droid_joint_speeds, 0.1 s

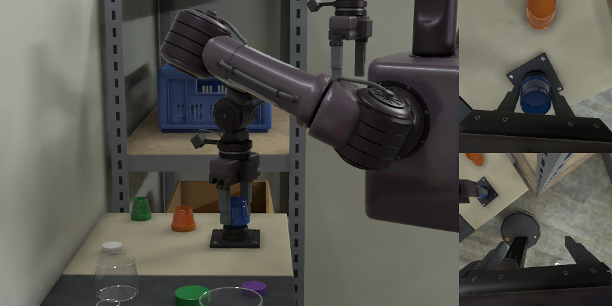R joints 12 147 36 123 -81 71 144, 301 -225 323, 0 0 -100, 0 -100 0, 110. L joints 115 15 -112 103 -70 20 172, 436 17 54, 0 -1 -100, -9 -100 1, 57. Torso joints 618. Base. Camera -328 1260 504, 52 -83 -21, -85 -53 -1

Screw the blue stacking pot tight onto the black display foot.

[0.00, 0.00, 0.00, 0.00, 0.00, 0.00, 0.00, 0.00, -0.06, -0.01, -0.03, -0.02, 0.03, -0.06, 0.00, 0.57, 0.000, 0.000, 0.000, 0.00]
